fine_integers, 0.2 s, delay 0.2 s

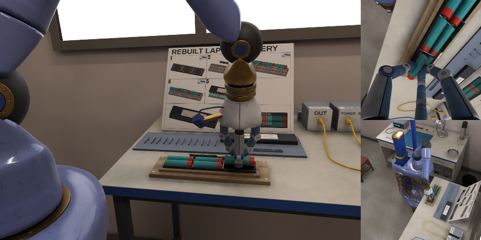R 378 -300 44, 23 2 -97, 97 5 23, 9, tips 0 -23 147, 6 5 147, -6 5 146. Base. Camera -195 -334 315, 91 27 -31, 26 -96 -5
37753,-30013,4414,20460,21581,2611,945,0,-2312,14732,556,495,14651,-588,483,14574,0,0,0

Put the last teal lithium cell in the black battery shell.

37728,-29769,3770,20432,21449,2446,0,0,-944,14154,-743,-454,13736,540,-291,13800,1,2,2
